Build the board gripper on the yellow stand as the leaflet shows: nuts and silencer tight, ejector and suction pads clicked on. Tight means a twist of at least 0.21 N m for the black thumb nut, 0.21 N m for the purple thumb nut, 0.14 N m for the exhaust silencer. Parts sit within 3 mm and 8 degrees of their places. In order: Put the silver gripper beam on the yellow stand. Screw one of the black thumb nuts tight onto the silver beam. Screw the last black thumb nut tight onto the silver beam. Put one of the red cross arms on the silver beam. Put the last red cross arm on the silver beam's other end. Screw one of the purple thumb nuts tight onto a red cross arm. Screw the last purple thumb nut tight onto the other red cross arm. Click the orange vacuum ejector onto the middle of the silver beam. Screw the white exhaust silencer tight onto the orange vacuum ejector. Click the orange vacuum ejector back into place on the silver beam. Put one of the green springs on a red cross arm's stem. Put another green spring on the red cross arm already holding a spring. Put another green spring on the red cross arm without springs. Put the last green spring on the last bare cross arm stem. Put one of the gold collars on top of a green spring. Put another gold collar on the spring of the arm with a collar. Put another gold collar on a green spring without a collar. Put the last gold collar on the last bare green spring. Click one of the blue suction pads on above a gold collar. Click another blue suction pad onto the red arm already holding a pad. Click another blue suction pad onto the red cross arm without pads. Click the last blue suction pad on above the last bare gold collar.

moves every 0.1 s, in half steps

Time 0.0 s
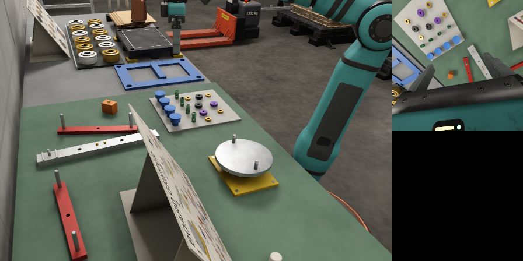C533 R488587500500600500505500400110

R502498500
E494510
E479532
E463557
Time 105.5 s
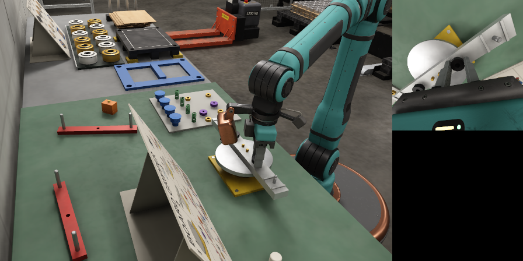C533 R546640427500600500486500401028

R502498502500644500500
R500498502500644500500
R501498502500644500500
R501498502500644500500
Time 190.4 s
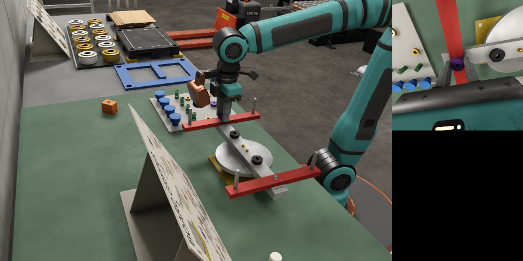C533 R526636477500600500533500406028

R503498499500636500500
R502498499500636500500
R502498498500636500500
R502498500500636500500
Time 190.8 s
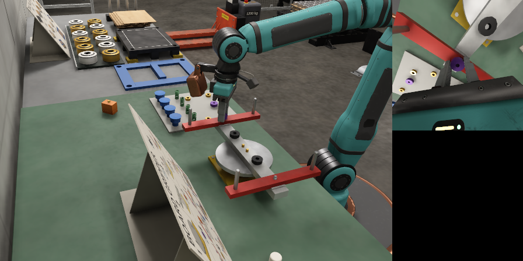C533 R526636477500600500459500409028

R502498499500636500500
R502498499500634500500
R503498500500634500500
R503498500500636500500
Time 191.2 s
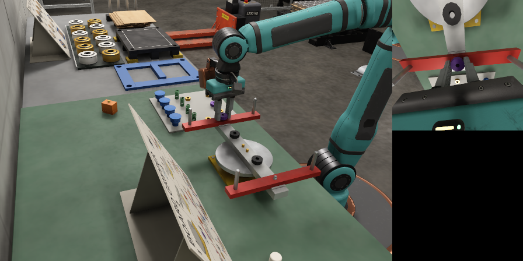C533 R526636477500600500408500461028

R503498499500636500500
R503498499500636500500
R502498498500636500500
R502498500500638500500
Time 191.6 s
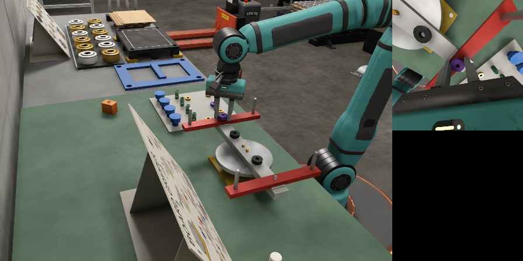C533 R526637477500600500406500534029

R502498501500632500500
R503498501500596500500
R503498500499554498500
hold
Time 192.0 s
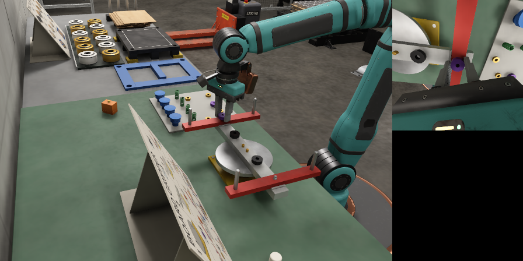C533 R526637477500600500434500575029

hold
R503498500500504500500
hold
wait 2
R503498500500502500513
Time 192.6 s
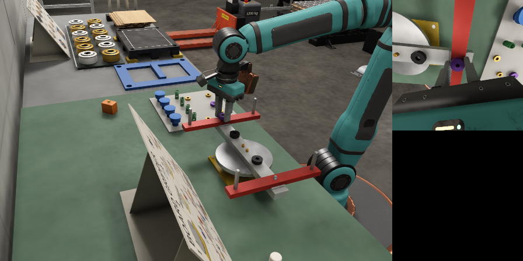C533 R526637477500600500435500576029

hold
hold
hold
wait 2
R502484501
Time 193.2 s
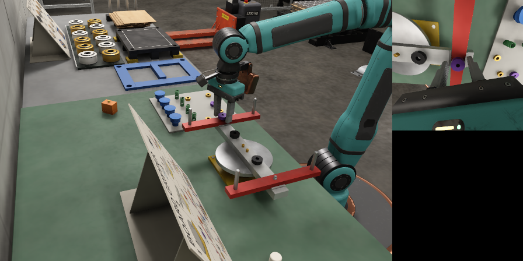C533 R526636477500600500436500577042

R502470504500496500500
R501450524500484500500
R500442552500470500500
R500464588500450500500
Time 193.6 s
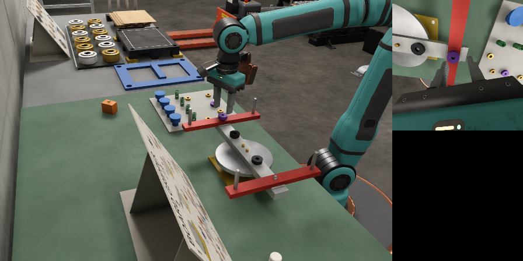C533 R526629482500600500429500570042

R498496615500434500500
R498526632501424501500
R497540640501420502500
R498544643501418502500
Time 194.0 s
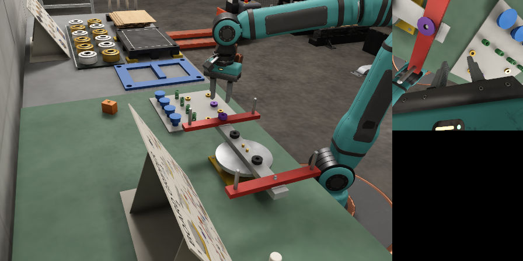C533 R525633502500600499407500536042

R496546644503418501500
R498546645503418501500
R497548643502418502500
R498550633502424500500
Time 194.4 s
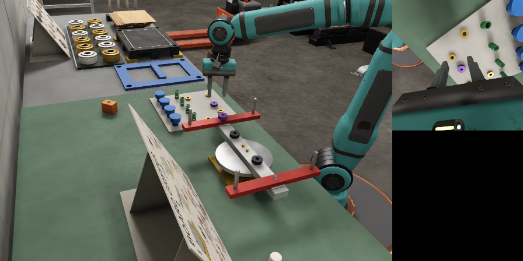C533 R524640525500600499400500491042

R500554616502432500500
R500552581504454501500
R501546546504474501500
R503532518
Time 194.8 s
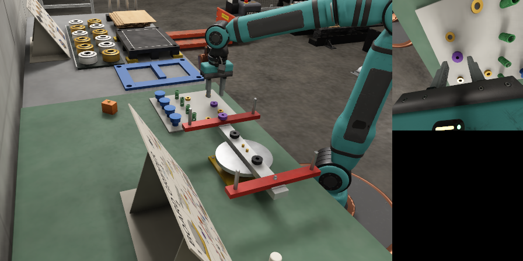C533 R524648537500600499406500466042

R502518505502496501500
hold
hold
hold
R503504499
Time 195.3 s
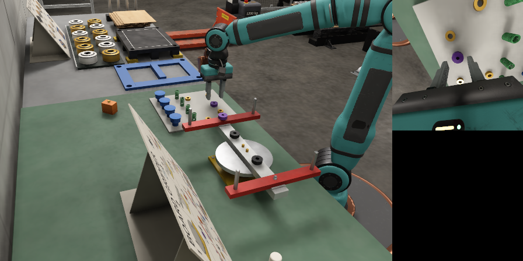C533 R524650538500600500406500465042

R503514499
R503528499
R503540499
R503540499
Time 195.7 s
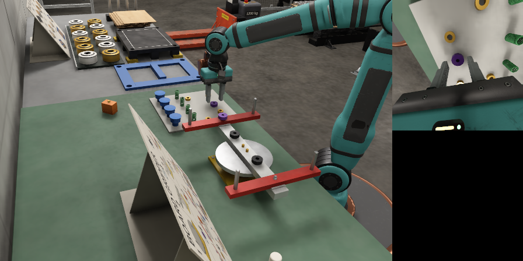C533 R524654538500600500406500465042

R502532501
R502518501
hold
hold
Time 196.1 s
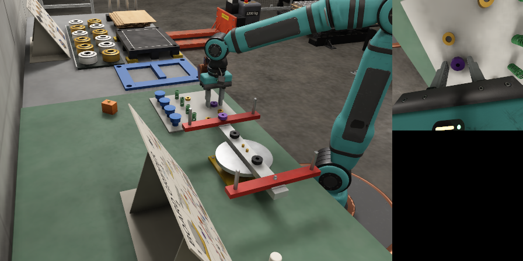C533 R524658538500600500406500465042

hold
R503498499500500500478
hold
hold
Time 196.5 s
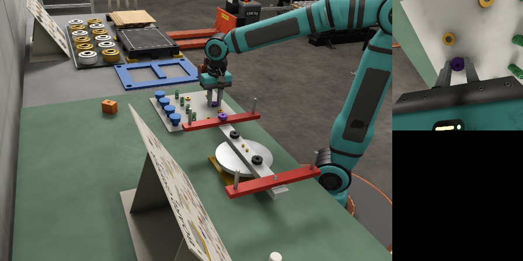C533 R524658538500600500406500465028

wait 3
R501486498
R501468498
R501438498
R504410495500498500500
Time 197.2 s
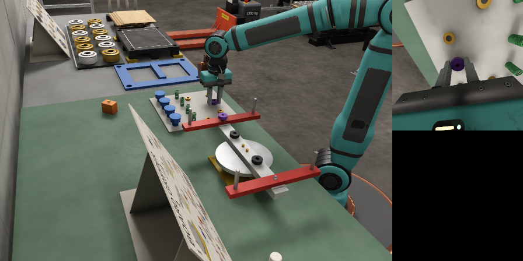C533 R524655538500600500406500465028

R506388483500490500500
R511380464500478500500
R518394432500458500500
R524416404500440500500
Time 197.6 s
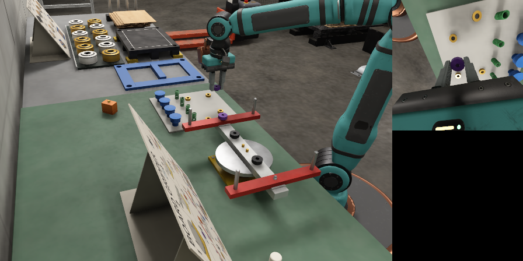C533 R525637533500600500410500456028

R529448383500426500500
R531470372498418499500
R534484367497414500500
R533490365497414500500
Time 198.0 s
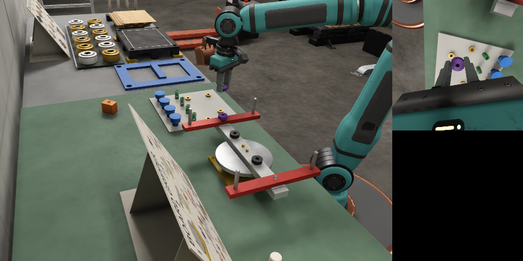C533 R529630514500600501437501422028

R534494364497412500500
R533494364497412499500
R534494365497412499500
R532494365498414501500
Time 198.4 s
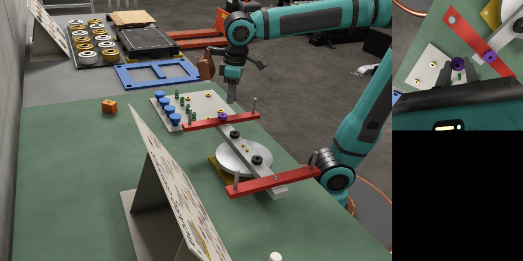C533 R534629492500600501481501402028

R533494365498414500500
R532494363498414500500
R532496363498414498500
R533496364498412498500
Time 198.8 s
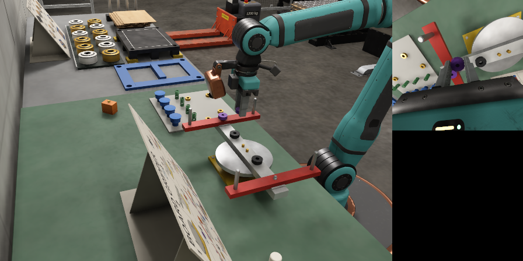C533 R539628470500600501528501404028

R534496364496412499500
R533494364496412498500
R534494364497414498500
R532494363498414499500
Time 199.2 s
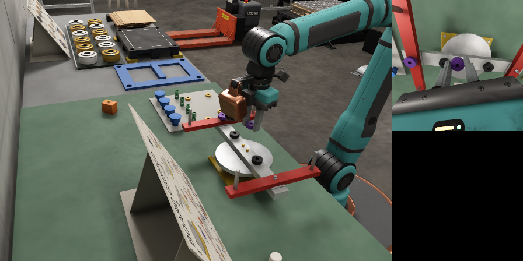C533 R544628449500600501570501428028

R533494364499414499500
R532494364497414500500
R531494365497412499500
R532498366497414499500
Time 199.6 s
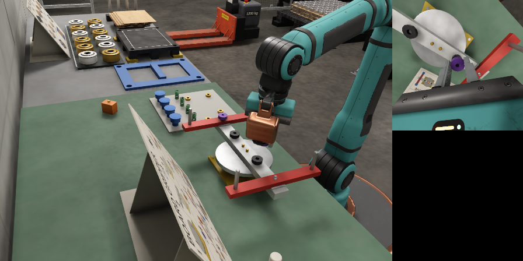C533 R549627427500600501595501469028

R529506375497420499500
R526518391498432498500
R518528426498454498500
R511532460498474500500
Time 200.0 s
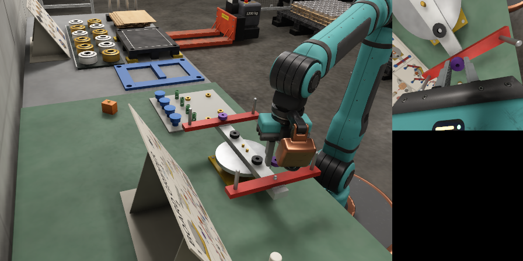C533 R553629409500600501600500508028

R505526484
R502514496
hold
hold
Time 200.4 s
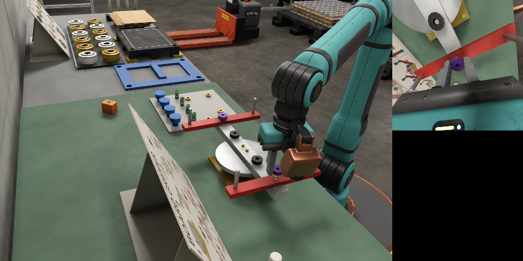C533 R554632407500600500599500512028

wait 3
R500498502
R499498504
hold
hold
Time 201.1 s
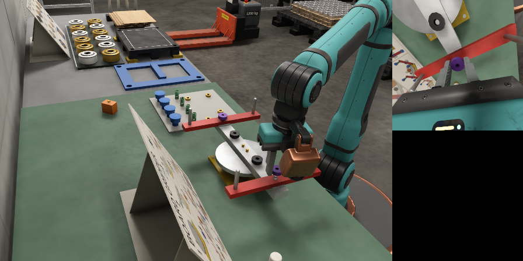C533 R553632407500600500599500512028

hold
R502506502
R502512500
R502518500
R502518500
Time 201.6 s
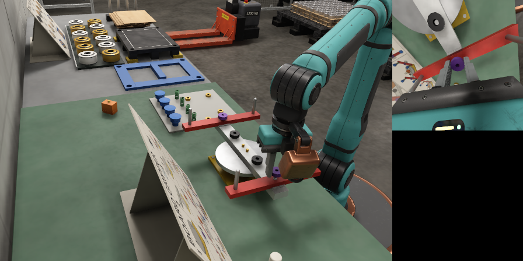C533 R553634407500600500599500512028

R502512502
hold
R502504502500500500500
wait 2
R500504502500542500500
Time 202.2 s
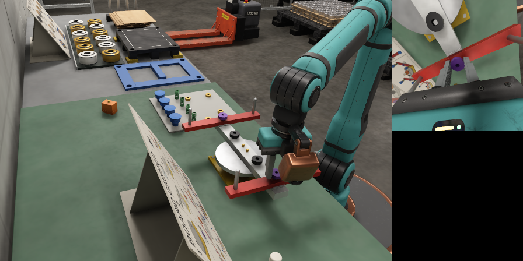C533 R553635407500600500599500512028

R500504502500584500500
R500504502500616500500
R500504502500630500500
R500504502500634500500
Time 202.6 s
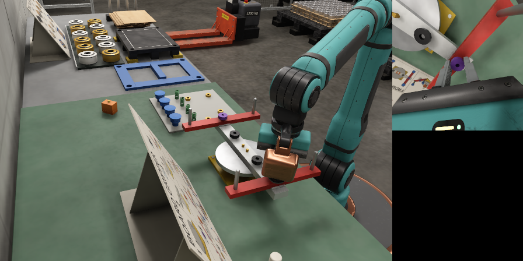C533 R553635407500600500592500461028

R501504502500636500500
R501504502500636500500
R500504503500636500500
R500504503500636500500
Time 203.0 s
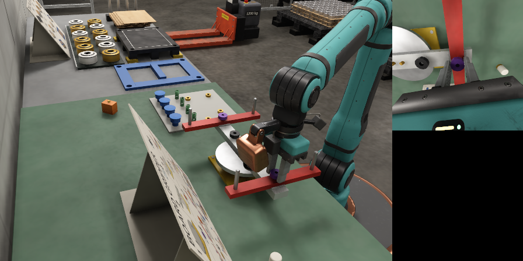C533 R553635407500600500541500409028

R501504503500636500500
R500504502500636500500
R500504502500636500500
R500504502500636500500
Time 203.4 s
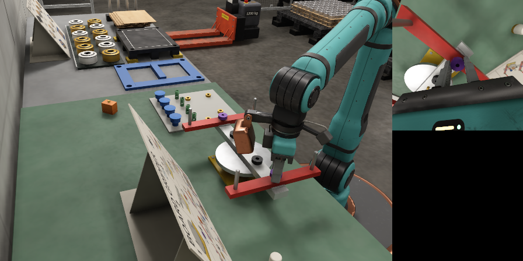C533 R553635407500600500468500405028

R501504502500636500500
R501504502500636500500
R501504502500636500500
R500504503500636500500
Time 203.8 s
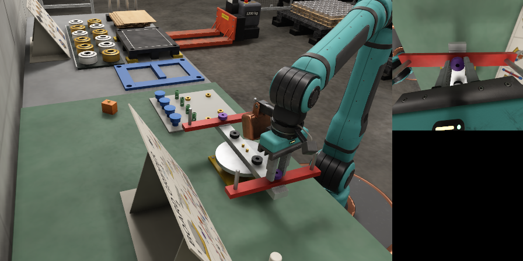C533 R553635407500600500412500453028

R501504503500636500500
R501504503500636500500
R502504502500628500500
R500504502500594500500
